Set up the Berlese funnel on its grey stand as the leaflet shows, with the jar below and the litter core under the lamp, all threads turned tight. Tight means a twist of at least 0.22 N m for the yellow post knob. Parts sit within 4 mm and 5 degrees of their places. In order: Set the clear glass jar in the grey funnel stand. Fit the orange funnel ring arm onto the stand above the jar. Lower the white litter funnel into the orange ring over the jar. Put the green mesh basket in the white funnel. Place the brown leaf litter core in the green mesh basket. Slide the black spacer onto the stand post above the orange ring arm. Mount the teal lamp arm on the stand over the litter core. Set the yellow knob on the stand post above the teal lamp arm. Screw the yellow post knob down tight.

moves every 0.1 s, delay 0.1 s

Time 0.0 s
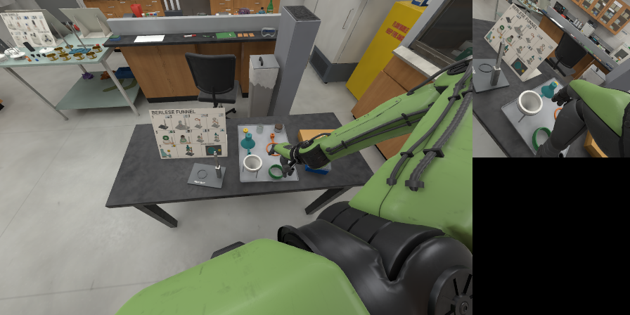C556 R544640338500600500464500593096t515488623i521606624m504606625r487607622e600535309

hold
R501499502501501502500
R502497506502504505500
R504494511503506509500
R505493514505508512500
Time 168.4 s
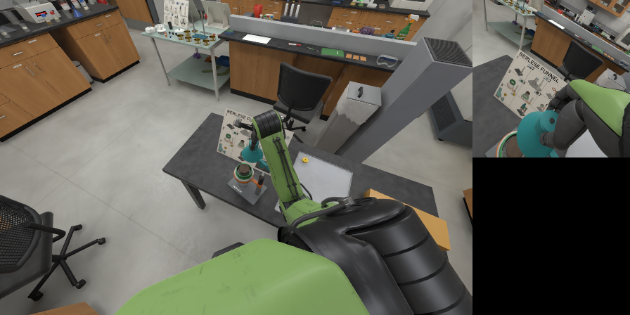C556 R516628354484599495526509596034t515521624i523569625m506570625r490543556e546627286

R481502489499492502500
R489502494499496502500
R496501498
hold
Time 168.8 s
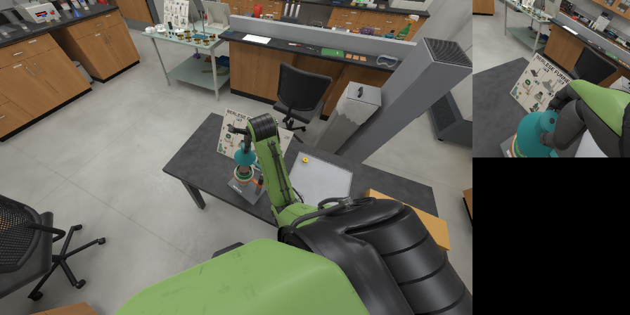C556 R511629351483598493518510598034t515521624i523569625m506570625r490543556e542629283

hold
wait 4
R501499499
hold
R500499500500500500500t503536487m499481492
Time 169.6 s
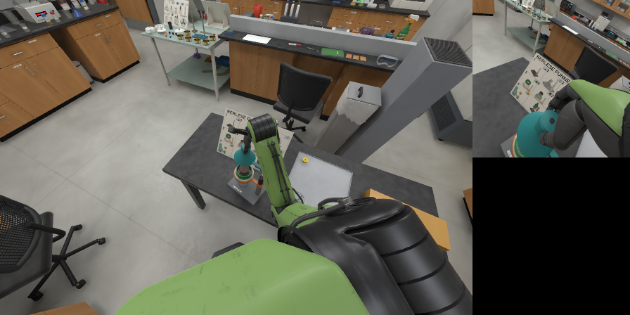C556 R511629351483598493518510598034t515521624i523569625m506570625r490543556e542629283

R500499500
R500503500
R500511499
R501515499
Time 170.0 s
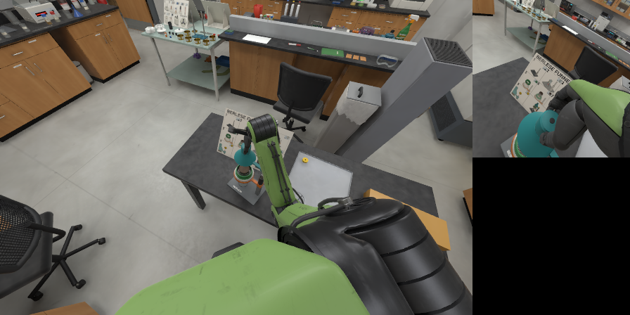C556 R511630351483598493518510598034t515521624i523569625m505570625r490543556e543629282

R500512499
R500509500
R500508500
R500506500
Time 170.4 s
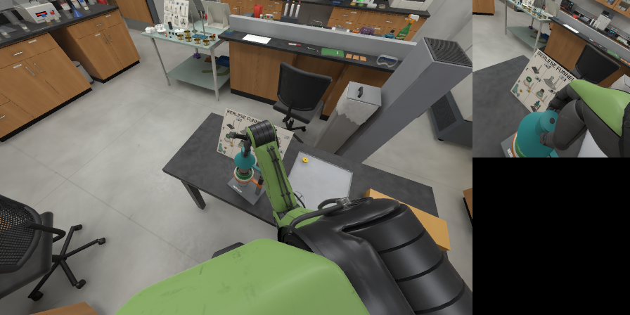C556 R511636351482598493518511598034t515521624i523569625m505570625r490543556e544630278

R500503500
R500500499500500500500
hold
hold
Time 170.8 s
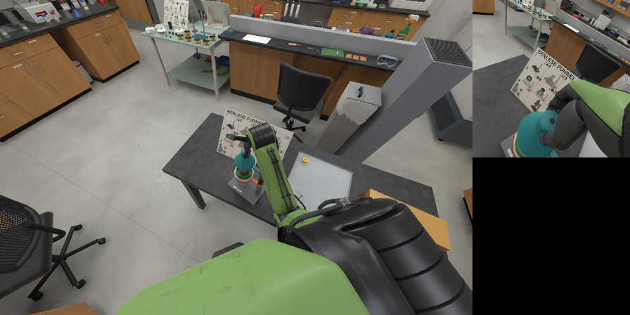C556 R511637351482598493518510598034t515521624i523569625m505570625r490543556e544631278

R499503501
R499506501
R500507500
R500506500
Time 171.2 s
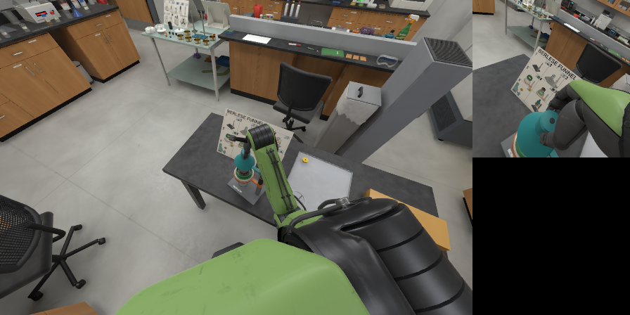C556 R511640351482598493518511598034t515521624i523569625m505570625r490543556e544631277

R500503500
hold
hold
R499502500
R500508500e500508499
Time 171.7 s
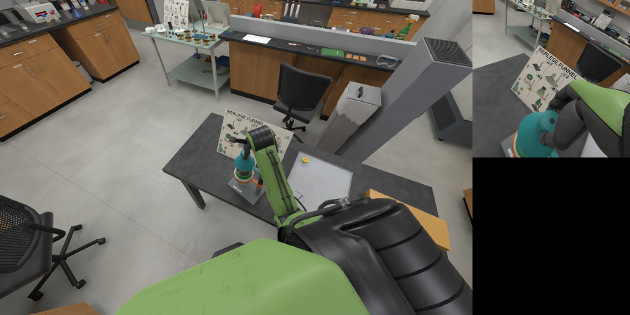C556 R511640351482598493518511598034t515521624i523569625m505570625r490543556e545631276

R500513499500500500500e500515500
R500513499e500516501
R499508500e500510500
hold
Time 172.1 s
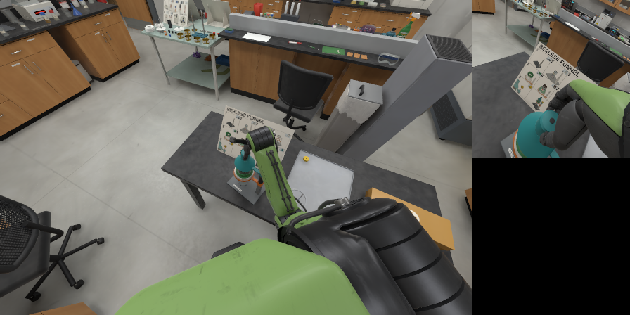C556 R511640351482598493518511598034t515521624i523569625m505570625r490543556e544631276

hold
hold
hold
Rt502526493i499486497m500486495
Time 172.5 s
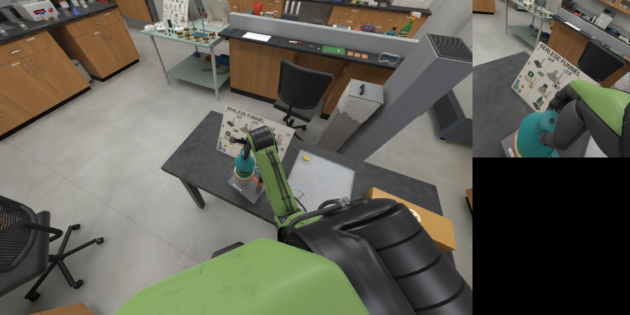C556 R511641351482598493518511598035t515520624i524570626m505570625r490543556e544631276

Rt500508499i500496499m500496499
Rt500499500i500501500m500501500
Rt500498500i499502500m500502500
Rt500497500i499503500m500503500
Rt500496500i500504500m500504500
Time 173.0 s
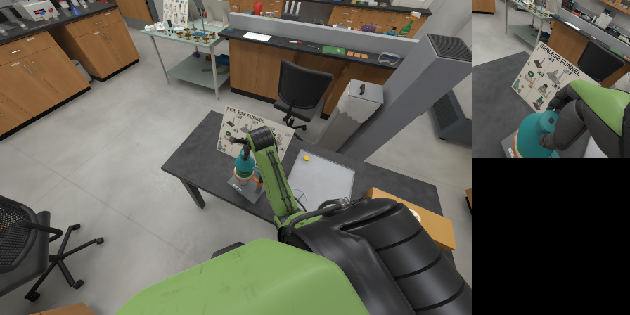C556 R511641351482598493518511598040t515518624i523573626m505572625r490543556e544631276

Rt500491500i500511500m500510500r500498505
Rt500494500r500499505
Ri500506500m501506500r500499505
Rr500499506
